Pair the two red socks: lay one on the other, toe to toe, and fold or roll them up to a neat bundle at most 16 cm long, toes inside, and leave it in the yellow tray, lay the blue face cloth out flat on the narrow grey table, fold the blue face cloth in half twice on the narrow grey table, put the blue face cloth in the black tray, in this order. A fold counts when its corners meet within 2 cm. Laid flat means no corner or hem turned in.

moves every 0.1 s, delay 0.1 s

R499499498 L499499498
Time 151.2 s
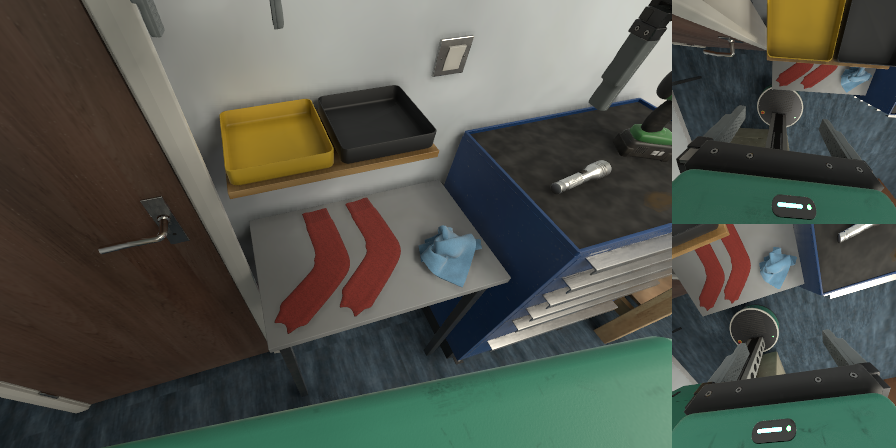C551 R590546335500600500598500518110e653526276 L471529339499600500598501518110e395488285

B499496501
B496487503
B493475507
R504500498 B489463510
B486452513
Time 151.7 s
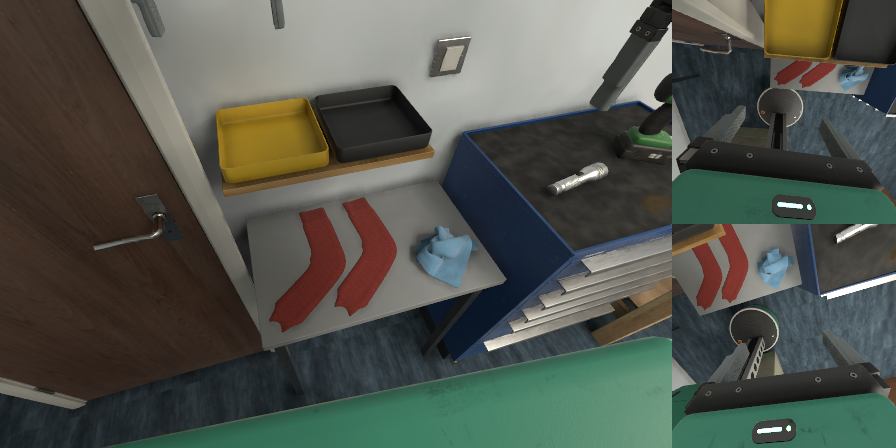C551 R591545335500600500598500518110e653526275 L472529339500600500598500518110e396488286

B484445515
B483440516
B483439516
B483440516
B485445515
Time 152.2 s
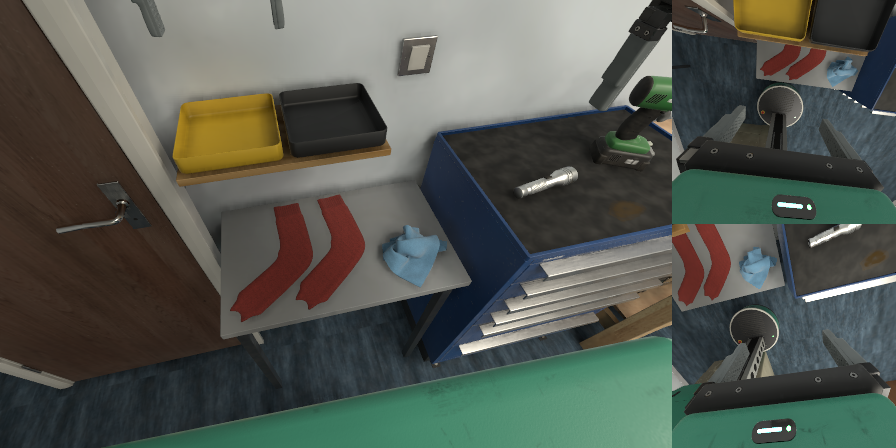C551 R590546335500600500598500518110e649526275 L471529339499600500598501518110e392488286

B487451513
B489461510
B492473507
B496486504
hold
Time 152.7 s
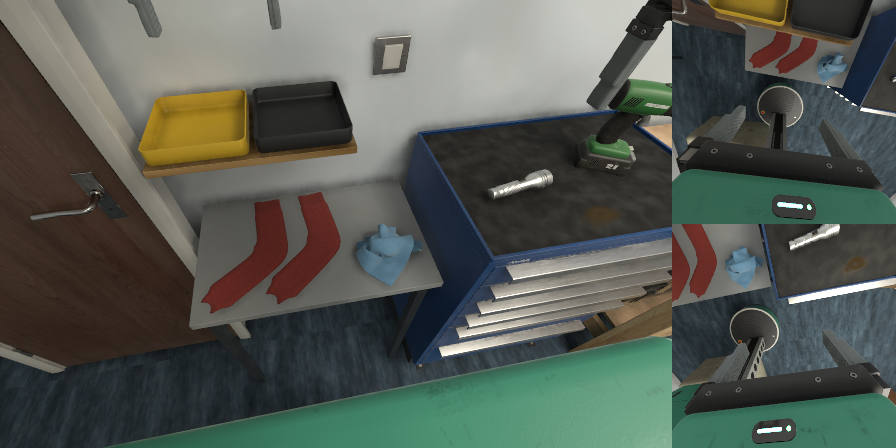C551 R589546335499600500598501518110e650525276 L470529339499600500598501518110e392488285

hold
hold
hold
hold
hold
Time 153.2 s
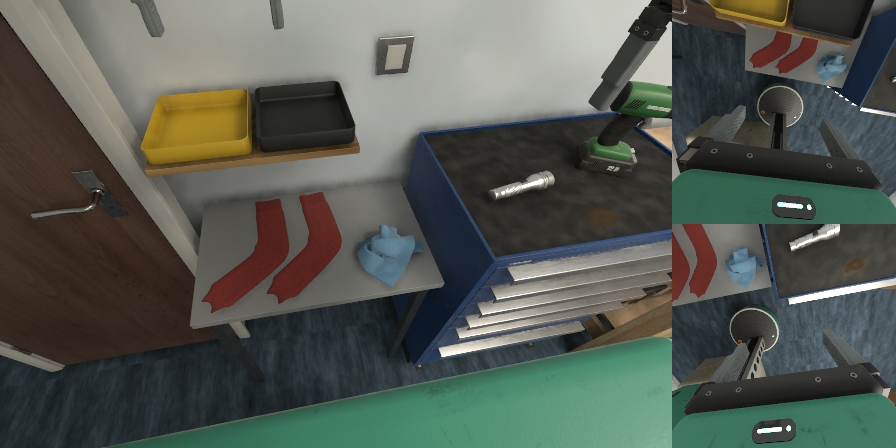C551 R590546335500600500598500518110e653526276 L471529339499600500598501518110e396488285

hold
hold
R487500501499502505491 L499504497500495496491
R475501504498504512481e498504510 L502510496499488492481
R461503512496508520500e497508517 L505518498497480487500
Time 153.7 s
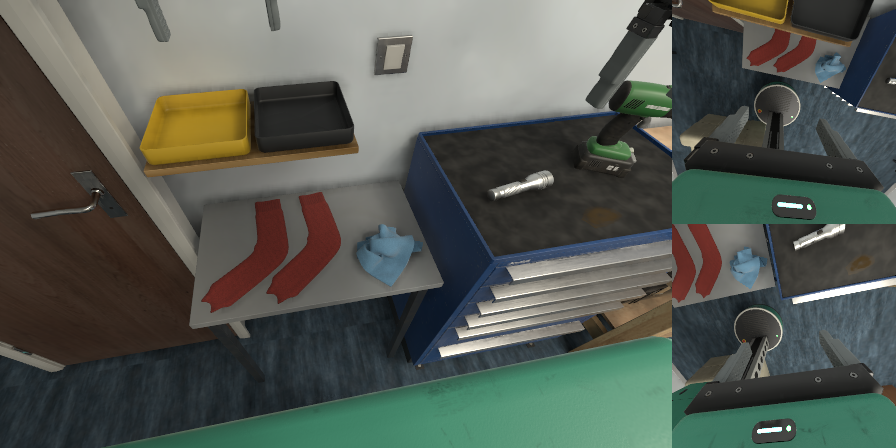C551 R587546336494600499599506516092e652526276 L472530339503600500597497523092e394488285

R450503521494513527491e495509521 L506524501494473482491
R440500531492519533500 L508528501490467478500
R436496538490524536491 L510528501487462476491e471523497
R440491544489528536500 L511524501484461475500e472522495
R448489549488531534491 L513519501482461475491e473523494
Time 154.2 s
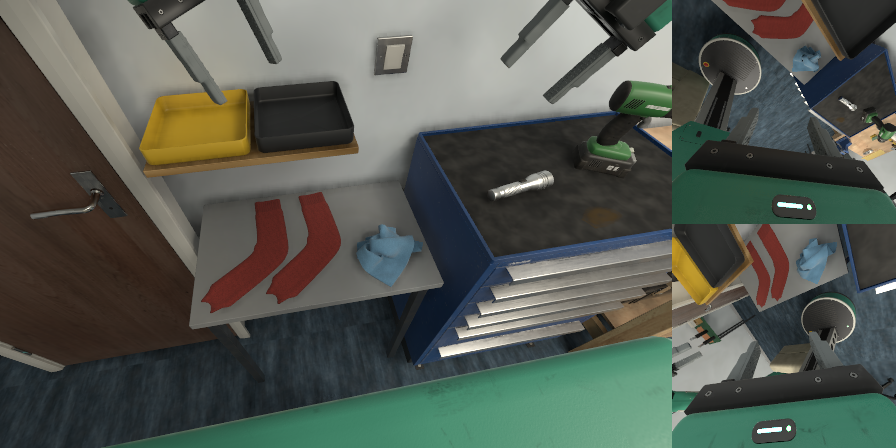C551 R559546351443582496581556481073e650528285 L476544340539592496563476574073e382497283

R459490553486533532500 L513515502481462475500e475523494
R467493556485534531490 L512512504479462475490e477521493
R476497556484534530500 L510508507477464475500e480520493
R482502554483534529491 L508505509476465474491e482519493
R488508550481534529500 L505502511476466474500
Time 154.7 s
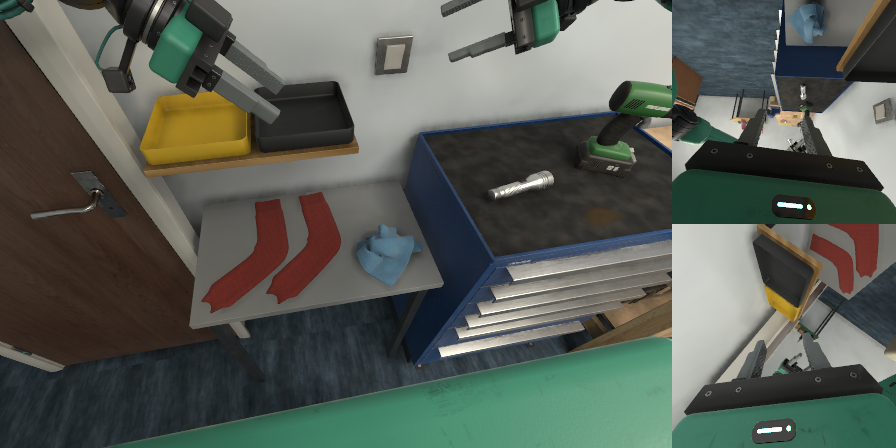C551 R540543380412542524516571431045e646529293 L483551343576565507492499600046e370507279

R492512546480533529491 L503500512475466473491
R496518538478531530500 L500500514474467473500
R499522531477529531500 L497500516474468473500
R504525523475527532500 L494500518474469472500
R508525516475525532500 L492502518475469472500
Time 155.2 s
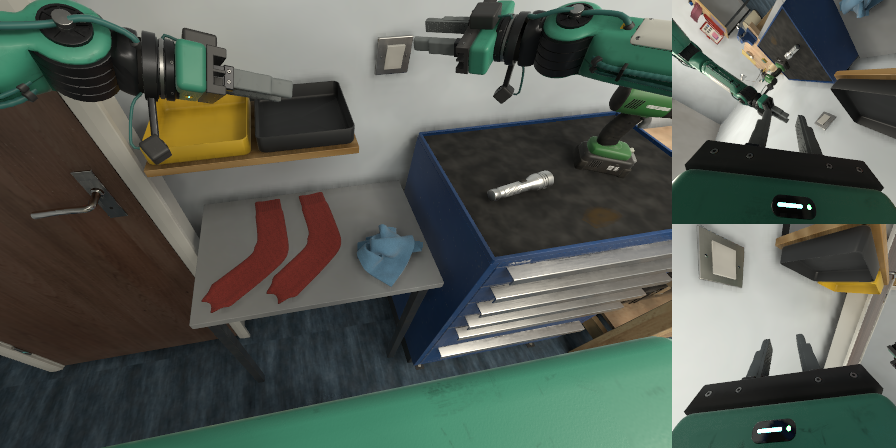C551 R537552401422514560444526421036e644535300 L484551351587533536452556567036e362515276

R513525510476524532500 L489504518475469472500
R515525505476522532500 L487506517474469472500
R515527502476519532500 L484510515475470472500
R512532501475518533500 L482513513475470471500
R507540499472518533500 L480516511475470470500
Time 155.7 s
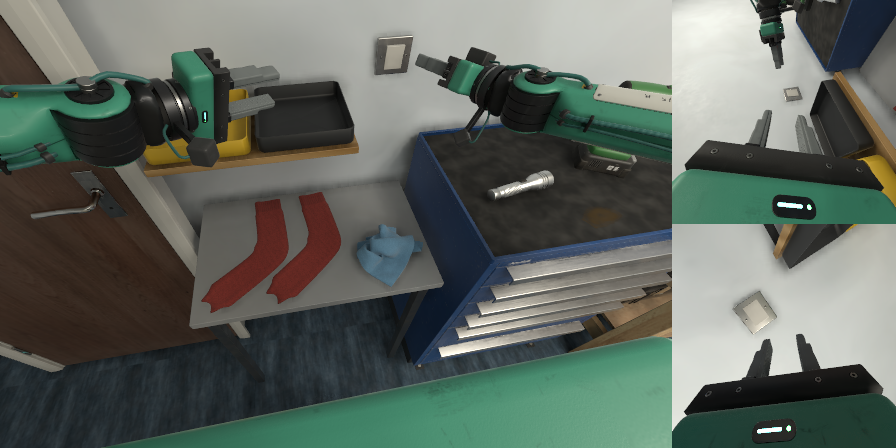C551 R544567406445508583424453454036e645551301 L477556361569516571473596504036e359526277

R501546497470516532500 L479517508476470470500
R496556494468515531500 L479521504477470469500
R491564490466514529500 L480523501478470468500
R484570484463514527500 L480526498479469468500
R479572478462513524500 L481529496479469469500e512525518
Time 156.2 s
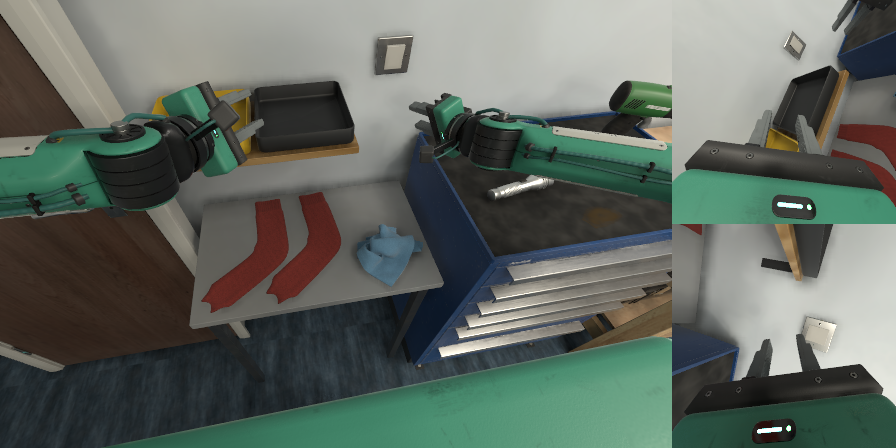C551 R543596404459533585461409516036e643561305 L467567364533523591539585464036e359544284

R473572471461511522500e481512521 L483534494479469469500
R468570465460510520500 L485538491479469469500
R464565460461509517500 L488545489479469470500
R460561453460508516500 L490553487478468471500e517538514
R458554447460507515500 L493560485477467472500e519539512
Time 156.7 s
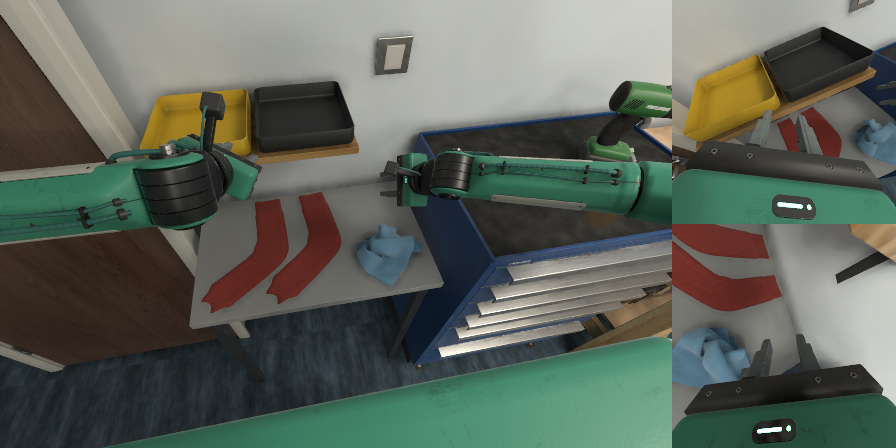C551 R527634387454570555502439579036e633570315 L459589360501550586593532480036e366560292

R457547448461506513500 L496567483476466474500e518544508
R457542471467504511500 L498574479475465476500e519550503
R458537502475503508500 L500578474475464479500e520552499
R461533533486501504500 L502579469476463483500e520553495
R465528554494500501500 L504578466478464487500e521552491
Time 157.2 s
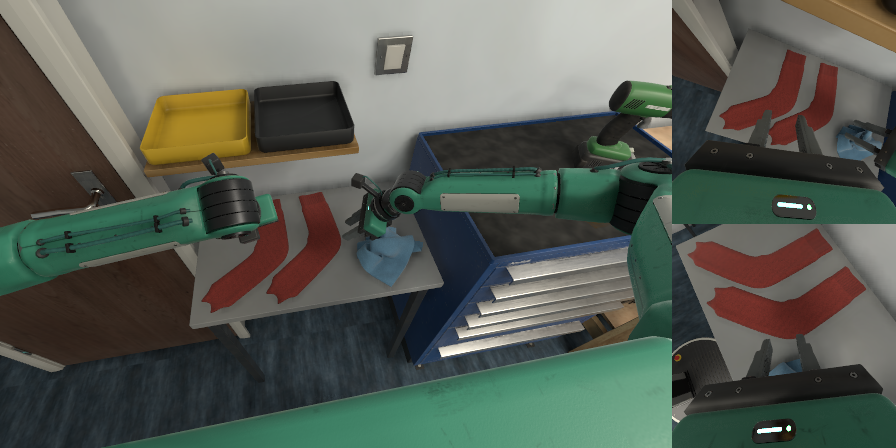C551 R505658374442580514517495598036e617579326 L458627349486586549592493539036e375585295

R467525559498500501500 L507577468480467491500e523549489
R469521555 L511573476484473495500e525543490
R474517543500501501500 L513562494491485498500e525532496
R479513532 L514550510497495499500e523521501
R486509521 L511534515
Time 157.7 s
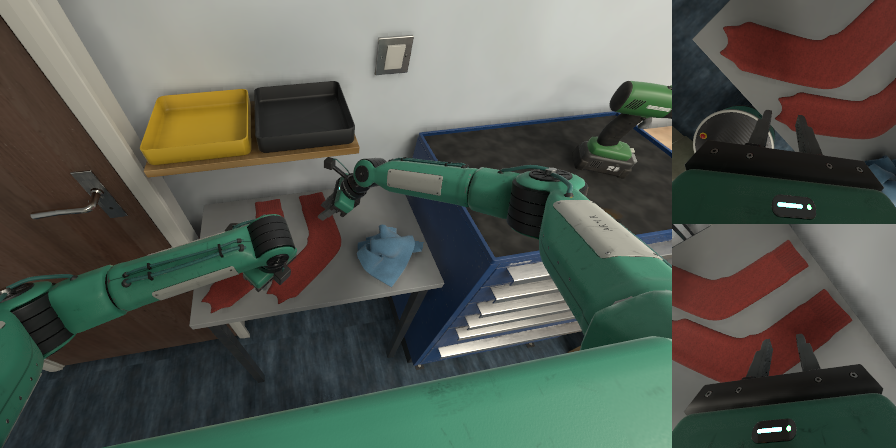C551 R488670402440579510518500598036e587592336 L463665340481597515563500577036e387608290

R491504512501500501500 L507521510
R496501504 L504509504
L501501501
R500498500
hold
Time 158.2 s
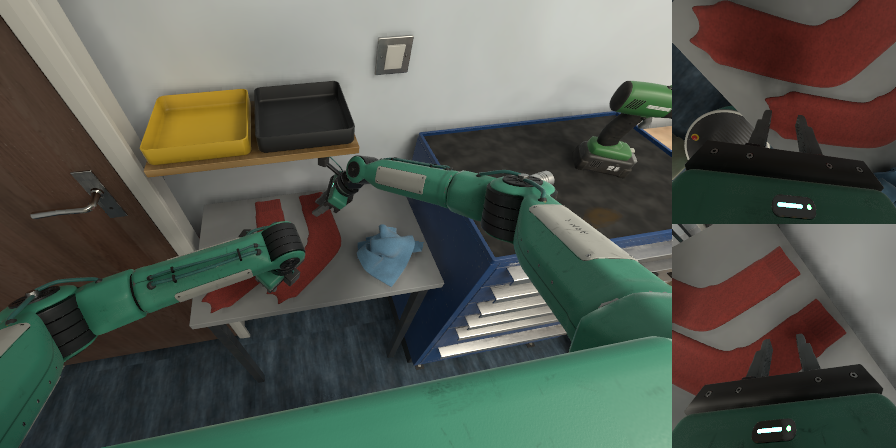C551 R485673406439579511517500598036e577596336 L466673343482597515563500577036e393613291

R500499499
hold
hold
R501498498
R501497497 L501498498
hold
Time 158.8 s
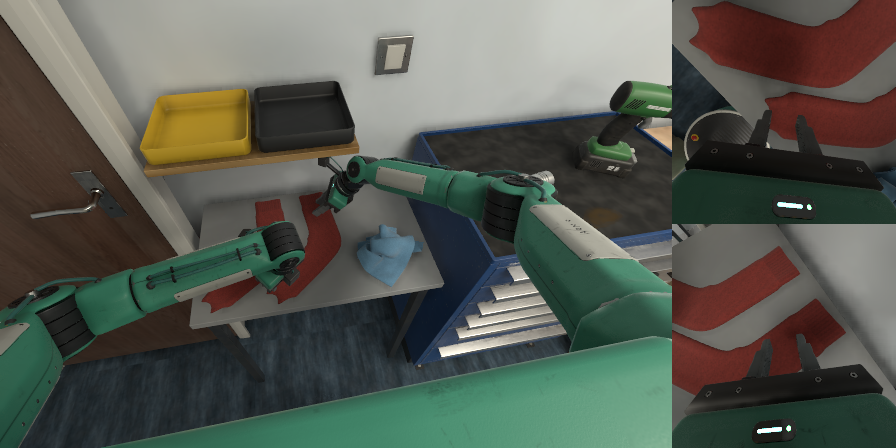C551 R485672406439579511518500598036e578596336 L466673343482597515564500577036e393612291

hold
hold
R501502503 L502504500
R501506506 L504509501
R501511505 L504515501
R502515504 L503517501
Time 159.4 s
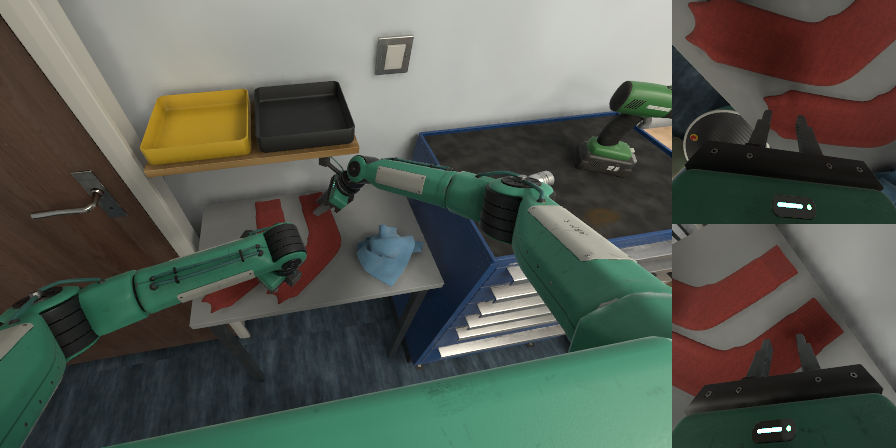C551 R485674408439579511517500598036e576597336 L467675344482597515564500577036e394613291

R501514501 L501516499
R500510499 L500511499
R500504499 L500505499
hold
hold
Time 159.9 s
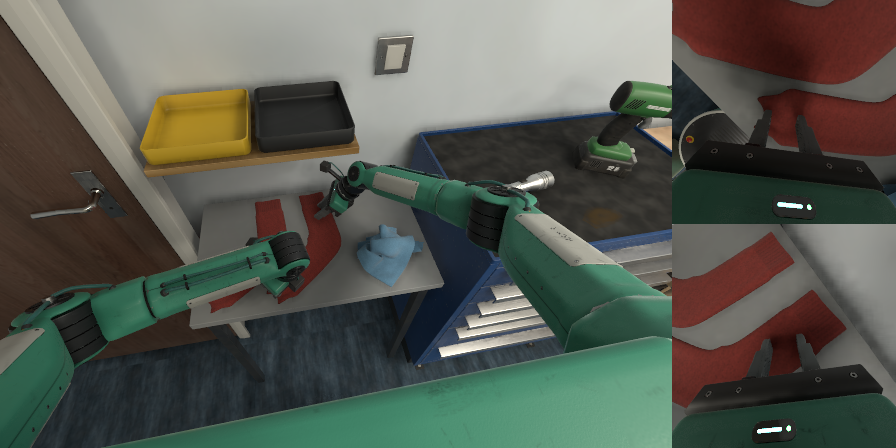C551 R486680409439579511517500598036e572601335 L468682344482597516564500577036e396616290

hold
R500500499
R500501499 L500501499
L500502499
R499501498
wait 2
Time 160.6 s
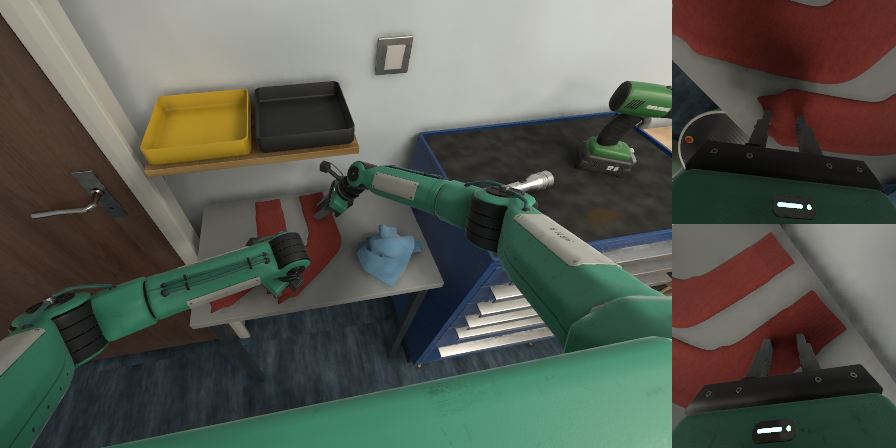C551 R485680410439579511518500598036e571601335 L468682344482597516564499577036e396616290

R500501499
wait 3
R500502499
R500502498500500499490 L500502500500500500490
R500502496 L501502501
R501502495500500500490 L502502502499500500490
R502502494500500500490 L503502503499500500491
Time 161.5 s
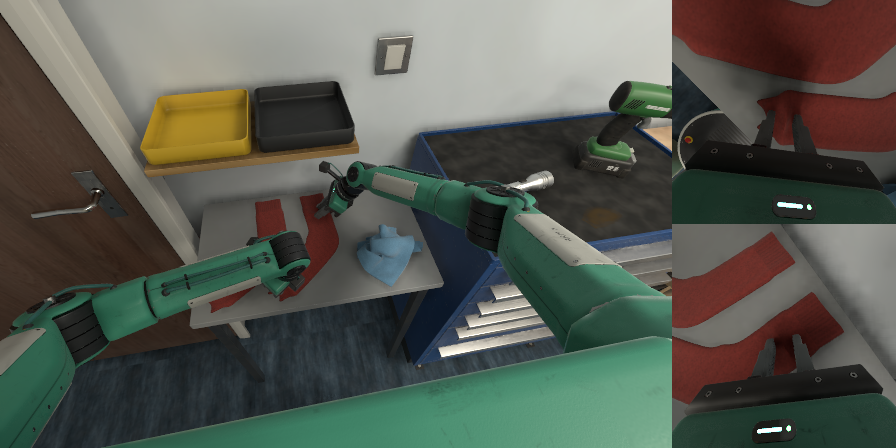C551 R485680409439579511518500598018e572601335 L468682345482597516564499577021e396616291

R502503495500500500493 L503502503500500500490
R501503495 L502502502
R501504494499500499495 L502502502500500500494
R502504493499500499495 L502502503500500500494
R502504494 L502502503
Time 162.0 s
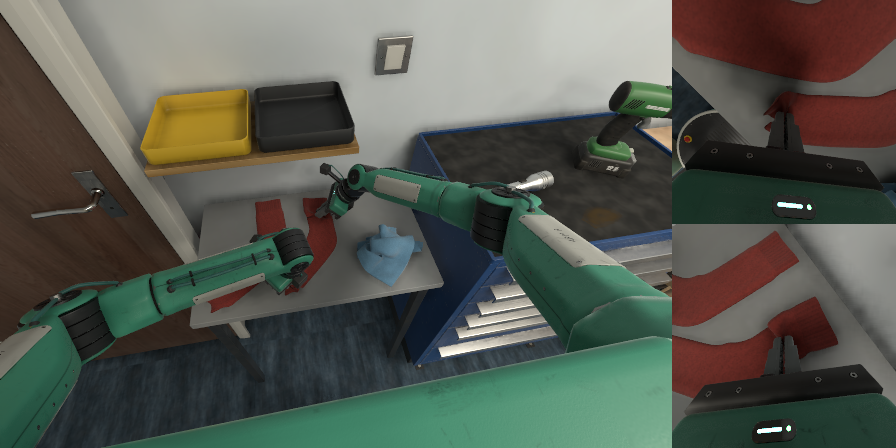C551 R485680407439578511518500598004e574601335 L470682347482597516564500577003e398616292

hold
hold
R501504497500500499490
hold
hold
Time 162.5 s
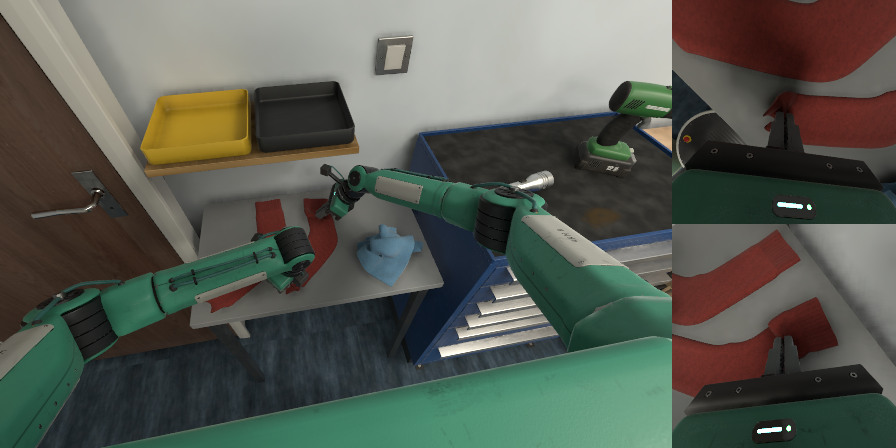C551 R486680407439578512518499598003e575601335 L470682347482597515564500577003e399616292

hold
R499499497 L498496499
R497493497 L496489499
R492483497 L491479499500500501500
R487475496 L485473497499501502500
R480477494500501500500 L477476494496501504500
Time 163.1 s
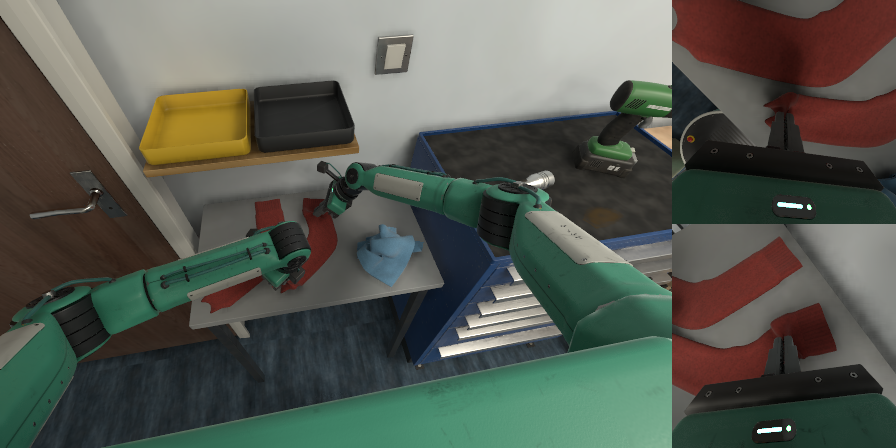C551 R483676405440579511518500598003e576599334 L467676347481597515564500577003e397615292

R473485493 L470483493493502506500e485485503
R465492491500502500500e476495506 L462491493490502508500e486485503
R462497491500503500500e471496505 L458497493488502510500e487487501
R461500490500503500500 L456500492488503511500
R463501491501503500500 L457502491488503511500
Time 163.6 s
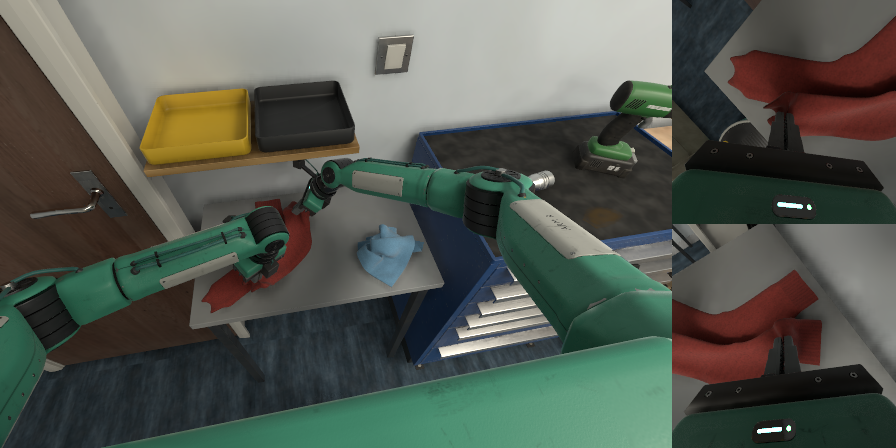C551 R467670401440579513521500598003e569594338 L449670344468595501565521573003e389607292

R469504492 L463503491490502509500
R474507493 L468506492492500508500
R481510494500501500500 L476509493495500505500
R487510496 L483512495497500503500
R493510497 L491514498501500500500
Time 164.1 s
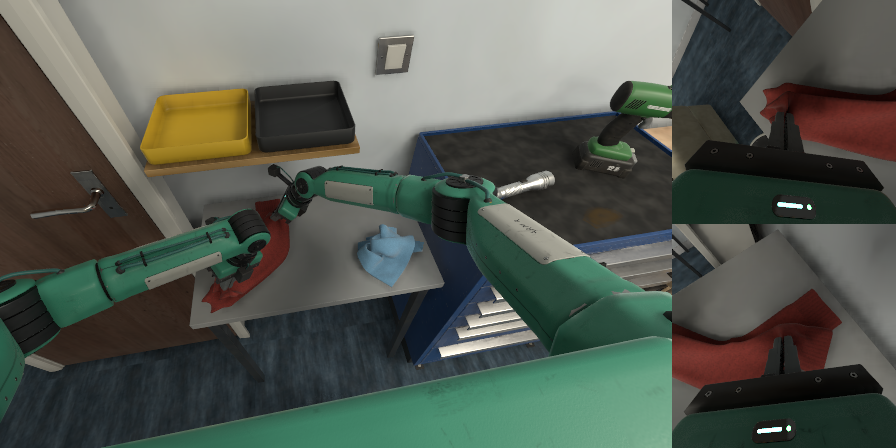C551 R453674398441579515524500597003e555597337 L432674340456589488563540566003e384605290

R498508498500500500510 L499514500504500496508e496502495
R499506501500500500508 L501511500507500493500
R500504503500500500525 L500508498510500491522
R499501505 L497504495512500489500
R499496506500500500526 L496498493513500487507
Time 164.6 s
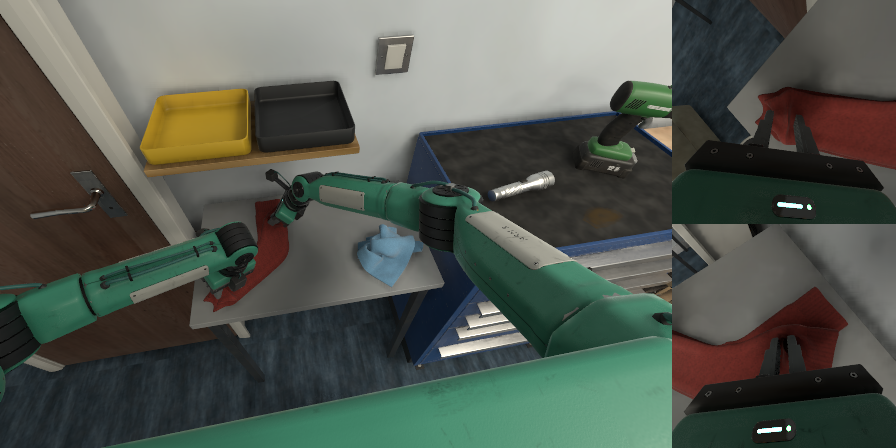C551 R451679399441579515524500597023e550600335 L430680340466594499566525570032e378606284

R502490505 L496491494512500488500
R509483502e511489507 L499483498511500491500
R524481495e533486510 L504482502507500494500
R541481490e551486509 L507483506504500496500
R557486486e564488504 L509486509
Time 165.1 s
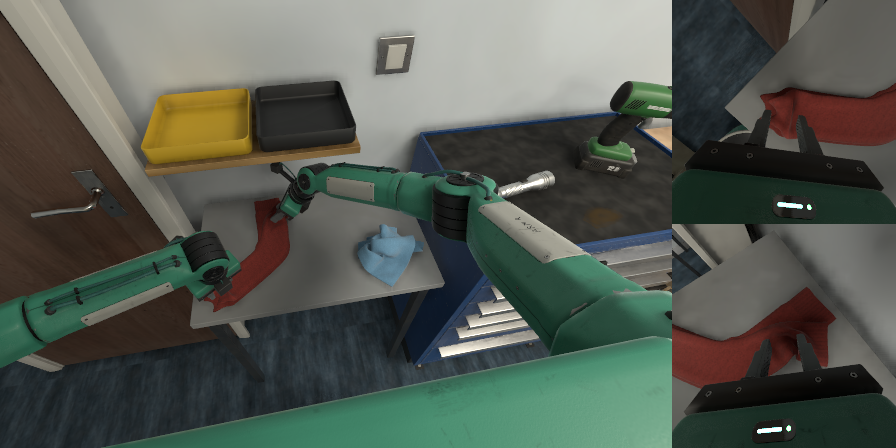C551 R457672400441579515524500597038e556596338 L430674339482597516569501573038e367604273

R566489483e569489498 L511490509
R569490479500501499500e570486493 L512493511500498501500
R567488475499503497500e565481490 L513494514501496502505
R564485469497507495500e560475488 L515496516502493503500
R562483464497509493500 L517497518503490504504
